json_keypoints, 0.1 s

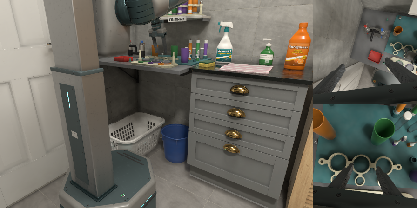R 612 23 944, 28 -3 -96, -7 -100 1, 72. L 498 264 1334, 7 31 -95, 42 -87 -25, 128. Base. Camera -654 -836 1093, 76 55 -35, 58 -81 -1
{"right": {"points": [578.7, 26.8, 1059.7, 615.2, 69.2, 943.9, 608.7, -22.8, 945.0]}, "left": {"points": [488.6, 226.2, 1448.1, 528.7, 199.1, 1315.7, 466.3, 328.0, 1353.1]}, "base": [0.0, 0.0, 0.000]}

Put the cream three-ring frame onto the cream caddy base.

{"right": {"points": [592.9, 36.0, 1041.2, 624.1, 81.2, 925.0, 623.5, -11.0, 925.5]}, "left": {"points": [488.4, 226.3, 1448.0, 528.6, 199.1, 1315.6, 466.1, 328.0, 1353.0]}, "base": [0.0, 0.1, 0.001]}
